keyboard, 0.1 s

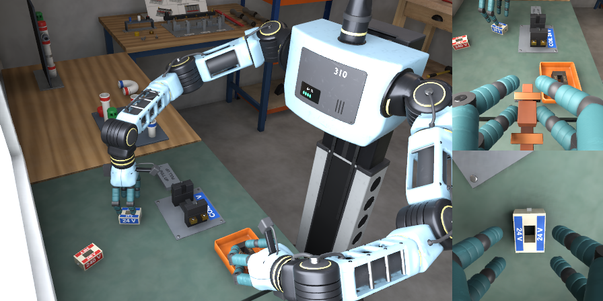R -232 752 807, 0 100 0, 1 0 -100, 48, tips 19 -32 130, 19 32 131, -19 33 131, -19 -32 131. L 67 607 509, -39 57 72, 88 0 48, 15, tips 19 15 131, 19 -16 131, -19 -16 132, -19 16 131. Base. Camera 815, 3 58 82, 100 -5 0

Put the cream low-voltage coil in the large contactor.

R> f7 s1 q1 z3 thumb 0 -2 0 index 0 2 0 ring 0 -2 0 L> ring 0 0 -1
